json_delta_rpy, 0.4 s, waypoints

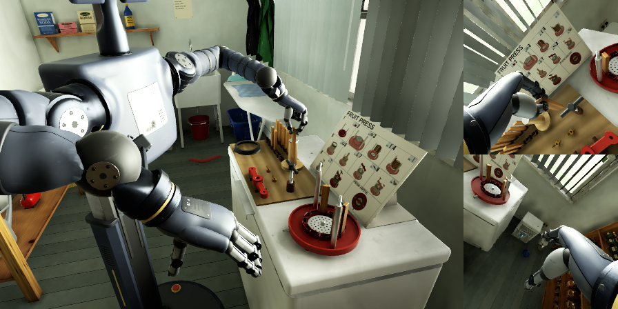R 430 -311 326, 0 0 -100, 87 50 0, 96, tips 15 -12 123, 21 106 124, 4 106 125, -13 107 122, -28 104 102. L 438 393 256, 0 1 -100, -94 -33 0, 5, tips 15 -36 125, 23 -56 126, 7 -55 126, -10 -42 56, -22 -41 51. Base. Camera 579 -576 667, -33 82 -46, 93 35 -5

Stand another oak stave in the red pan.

{"right": {"position": {"x": 0.3, "y": -0.2, "z": -0.3}}, "left": {"position": {"x": 62.2, "y": -137.0, "z": -8.7}, "rotation": {"roll": 0.1, "pitch": -0.3, "yaw": -6.5}, "grip": 0.00, "thumb": {"thumb_x": 1.8, "thumb_y": -16.5, "thumb_z": -6.3}, "index": {"index_x": -1.6, "index_y": 8.1, "index_z": -2.9}, "middle": {"middle_x": -1.1, "middle_y": 7.9, "middle_z": -3.4}, "ring": {"ring_x": -0.1, "ring_y": -0.2, "ring_z": -0.2}, "little": {"little_x": 0.4, "little_y": 0.0, "little_z": -0.1}}, "base": {"forward": 0.1, "left": 0.0, "turn_left": 0.0}}
